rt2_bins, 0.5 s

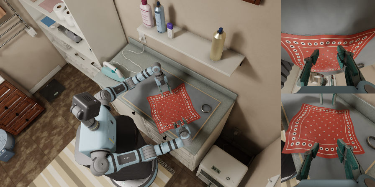R 511 90 924, -7 75 -66, 97 22 14, 54. L 447 356 925, 18 -39 -90, 96 25 8, 54. Camera 453 -453 2319, -12 51 -85, 98 -6 -18

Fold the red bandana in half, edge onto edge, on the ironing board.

0 128 127 108 128 127 130 168 129 129 107 129 126 128 169
